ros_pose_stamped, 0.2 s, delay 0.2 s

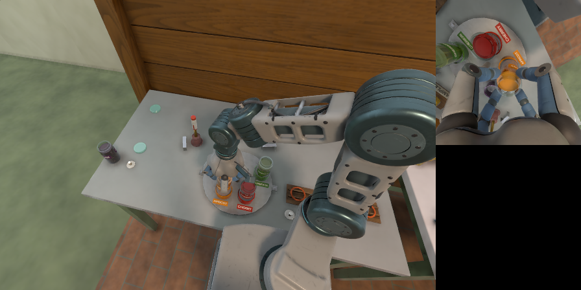R 303 225 140, 0 0 -100, -16 99 0, 48, tips 0 -34 156, 34 0 157, 0 33 157, -33 0 157. Base. Camera 10 180 756, 56 13 -82, 23 -97 0
pose: {position: {x: 0.3026, y: 0.2245, z: 0.1403}, orientation: {x: 0.081, y: -0.997, z: 0.002, w: 0.000}}
gripper: {position: 0.0479}
thumb: {thumb_x: 0.0000, thumb_y: -0.0336, thumb_z: 0.1564}
index: {index_x: 0.0340, index_y: 0.0000, index_z: 0.1571}
middle: {middle_x: 0.0000, middle_y: 0.0333, middle_z: 0.1573}
ring: {ring_x: -0.0328, ring_y: 0.0000, ring_z: 0.1566}
base: {forward: 0.0000, left: 0.0000, turn_left: 0.000}

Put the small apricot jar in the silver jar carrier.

pose: {position: {x: 0.3033, y: 0.2254, z: 0.1413}, orientation: {x: 0.085, y: -0.996, z: 0.011, w: -0.017}}
gripper: {position: 0.0333}
thumb: {thumb_x: 0.0000, thumb_y: -0.0226, thumb_z: 0.1523}
index: {index_x: 0.0120, index_y: -0.0020, index_z: 0.1481}
middle: {middle_x: 0.0000, middle_y: 0.0113, middle_z: 0.1475}
ring: {ring_x: -0.0118, ring_y: -0.0020, ring_z: 0.1476}
